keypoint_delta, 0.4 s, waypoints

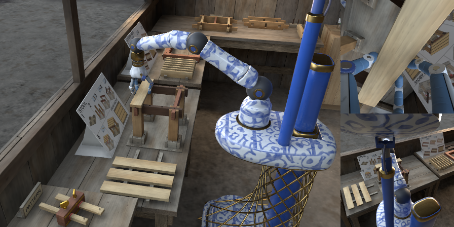R -139 830 1561, 3 100 1, -99 3 16, 55, tips 0 -50 147, 21 18 144, -22 18 144. Base. Camera 1816, 1 53 85, 100 -3 0

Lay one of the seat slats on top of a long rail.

R501503500502501499493499501t500498500i502501500m499500500 B500500500
